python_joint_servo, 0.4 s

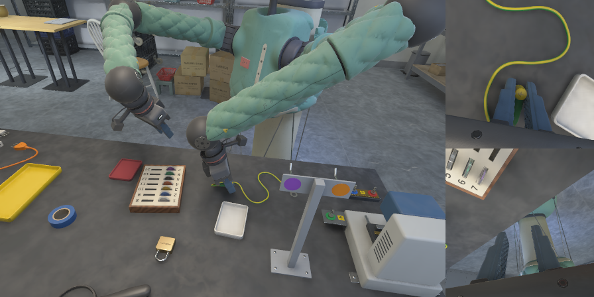R joints 107 6 -107 78 -45 95 -123, 725 163 137, -49 -7 -87, 15 -99 0, 31. L joints -48 136 28 112 114 -77 9, 649 389 22, -31 22 -92, 57 82 0, 13. Torso joints 509. Camera 1054 768 560, -56 -59 -58, -74 67 4
right.servo_j([1.865, 0.110, -1.865, 1.357, -0.793, 1.662, -2.140])
right.gripper.move(0.031)
left.servo_j([-0.833, 2.368, 0.492, 1.960, 1.982, -1.337, 0.157])
left.gripper.move(0.013)
torso.move(0.509)

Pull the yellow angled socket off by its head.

left.servo_j([-0.841, 2.367, 0.491, 1.961, 1.976, -1.323, 0.159])
left.gripper.move(0.033)
